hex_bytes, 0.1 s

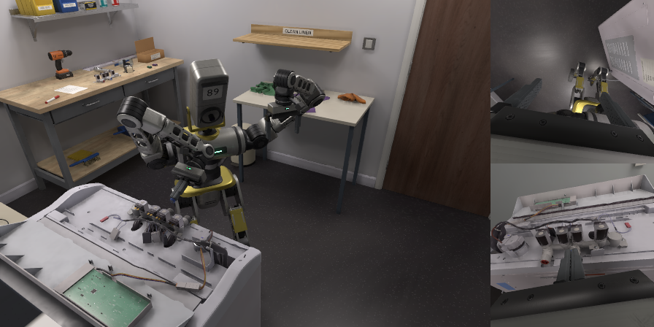R -251 667 900, -42 34 -84, -90 -7 43, 0. L 133 553 1140, 0 100 0, -93 0 -36, 110. Base. Camera 726, -1 52 86, 100 2 0

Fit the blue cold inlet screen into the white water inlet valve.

7807F47E47BB8E7829FFF800800800800800800000800800800
